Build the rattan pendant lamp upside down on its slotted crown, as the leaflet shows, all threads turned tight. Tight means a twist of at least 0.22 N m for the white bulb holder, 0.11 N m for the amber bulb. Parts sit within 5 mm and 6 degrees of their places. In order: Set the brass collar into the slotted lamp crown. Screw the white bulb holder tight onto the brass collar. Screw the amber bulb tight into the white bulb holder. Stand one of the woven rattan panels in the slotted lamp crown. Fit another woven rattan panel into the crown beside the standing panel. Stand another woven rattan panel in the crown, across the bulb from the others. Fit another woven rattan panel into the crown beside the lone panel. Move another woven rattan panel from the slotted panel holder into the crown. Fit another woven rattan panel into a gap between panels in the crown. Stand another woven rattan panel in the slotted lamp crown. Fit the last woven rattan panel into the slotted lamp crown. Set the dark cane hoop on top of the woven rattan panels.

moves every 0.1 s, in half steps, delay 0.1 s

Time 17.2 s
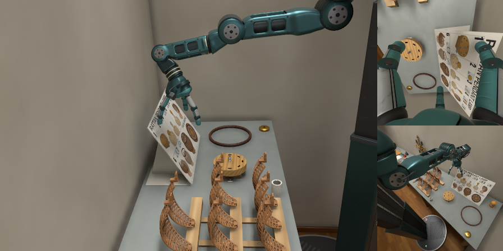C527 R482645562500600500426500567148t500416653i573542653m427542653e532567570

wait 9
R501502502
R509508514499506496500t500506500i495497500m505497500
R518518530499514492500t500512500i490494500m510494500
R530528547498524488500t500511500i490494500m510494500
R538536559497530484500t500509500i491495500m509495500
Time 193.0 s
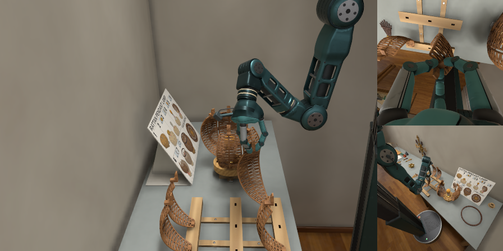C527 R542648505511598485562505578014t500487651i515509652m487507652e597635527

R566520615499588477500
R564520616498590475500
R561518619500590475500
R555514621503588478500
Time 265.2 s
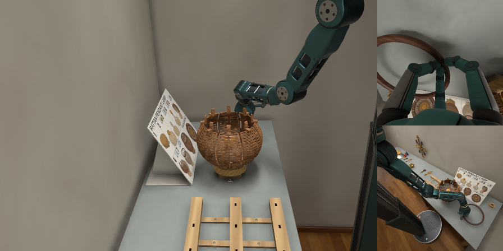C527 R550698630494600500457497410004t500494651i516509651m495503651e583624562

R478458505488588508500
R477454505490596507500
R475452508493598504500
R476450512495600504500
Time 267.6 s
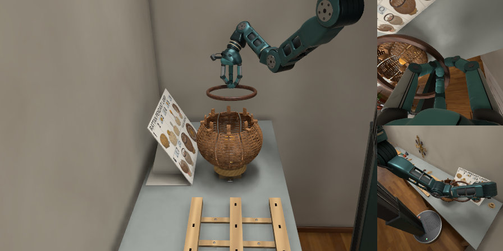C527 R537641627495598482592511539004t500494651i516509651m495503651e581604588

R500484401505534496500
R501486391509532495500
R502488388509530495500
R503494398507524496500
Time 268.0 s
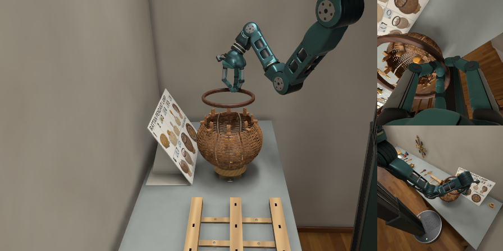C527 R538638602494599490599507513004t500494651i516509651m495503651e585623566

R503502417505518496500
R501510443503510497500
R502518466501504497500
R500524485499502498500
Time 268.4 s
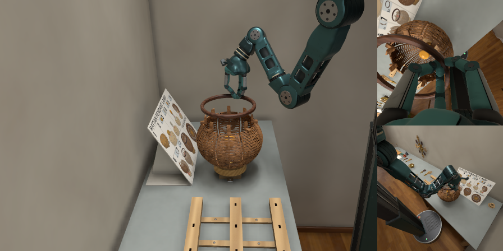C527 R539639589496600494600505504004t500494651i516509651m495503651e586628556

R501526496
R500516500
hold
hold
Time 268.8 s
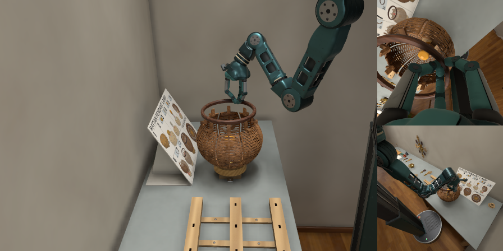C527 R539643588496600494600504504004t500494651i516509651m495503651e588629552

R501500502
R501502502
R500504500
R500506500
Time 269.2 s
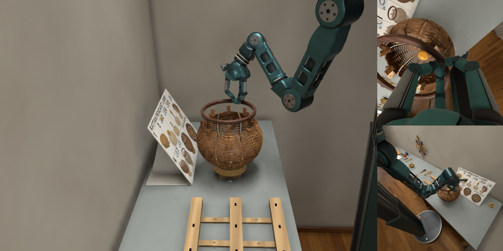C527 R539643588496600494600504504004t500494651i516509651m495503651e588629552

R500510500
R500516500
R500522500
R502524499
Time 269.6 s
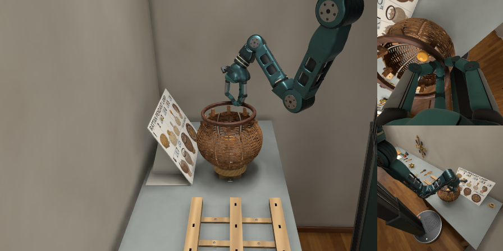C527 R539646588496600494600504504004t500494651i516509651m495503651e589630551

R502522499
R500520500
R500514500m529483474
R500510500
